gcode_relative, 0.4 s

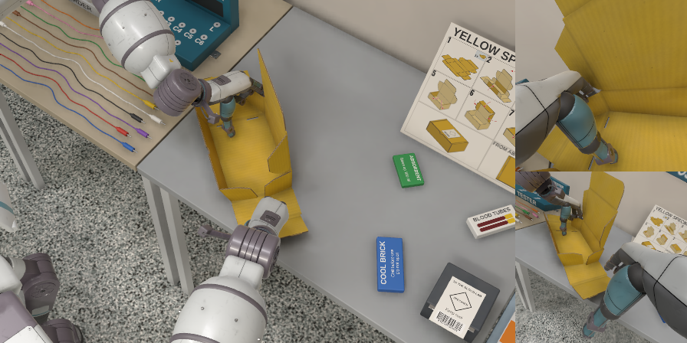R 609 -231 109, -4 18 -98, 79 61 8, 85, tips 22 -14 152, 22 129 153, 8 54 93. L 729 136 37, 30 -7 -95, -86 -46 -24, 75, tips 20 9 151, 23 -118 155, 8 -54 93. Base. Camera 326 -899 1483, 21 50 -84, 92 -39 0

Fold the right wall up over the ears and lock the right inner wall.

T2 G91 G1 X0.0 Y0.0 Z0.0 A0.0 B0.0 C0.0 S62.1
T2 M100 (index) -0.1 0.8 1.1
